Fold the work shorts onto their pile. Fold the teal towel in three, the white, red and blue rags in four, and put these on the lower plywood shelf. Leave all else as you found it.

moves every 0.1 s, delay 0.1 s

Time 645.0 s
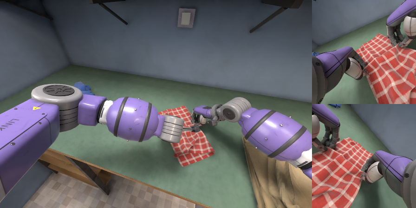C542 R553623349494600501460497592001t516544621i521559625m504560624r488558622e602573261 L518623337509599506518505402004t516457621i520440625m504436625r488442621e445554308 E508542

R501503500i500492498r500499500 L500503498
Rm500498500 L500502498
R500502499t500508497r500499500
R500501499i499491497r500499500 L500501499i500508498
Rt500509497m500498499r500498500 L500500499r500501500
R501500500 Lt500492497
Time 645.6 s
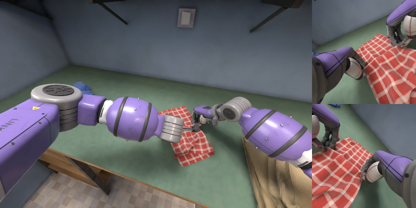C542 R553623348494600501460497592001t516543622i521558625m504560624r488557622e602573261 L518623337509599506517504402003t516457621i520441625m504439624r488442621e445554308 E508542

R501499500 L500499500i500508497m500502499
R500498500 L500498500m500502500r500501500
R500497501m500498500 L500496500t501491497
R500495501 L500495500
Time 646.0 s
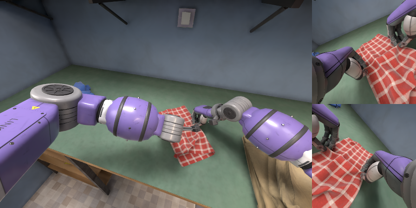C542 R554622348494600500460497592000t516544622i521558625m504559624r488555622e602573261 L518622336509599505518504402002t516457622i521441625m504440624r488443621e445554308 E508542

R500493500i500491497 L500493501
R500492500t501510496i500490497 L500492501i500509497m500502499r500501500
R500490500m500498499r500499500 L500490500t500491497
R499488500 L500488499
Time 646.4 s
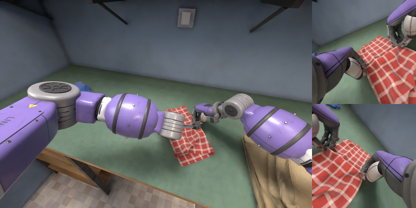C542 R554619349494600501460497592000t516544622i522558625m504559624r488555622e603572261 L518619337509599506518504402001t517457622i521441625m504441624r488444621e444553308 E508542

R499487500 L500486500
R500485500 L500485501t500490496
R500484500 L500484501m500502499e499489502
R500484500 L500484500i499509497r500501500e499488502
